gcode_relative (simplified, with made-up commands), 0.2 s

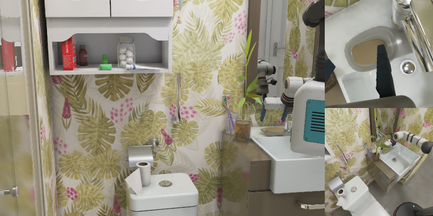R 303 -732 192, 27 -42 -87, -87 -50 -2, 90. Camera -78 1199 707, 45 -86 -24, -89 -46 0

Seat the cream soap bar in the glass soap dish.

G91 G1 X7.4 Y12.6 Z31.6 A2.7 B1.6 C-0.3 S89.5
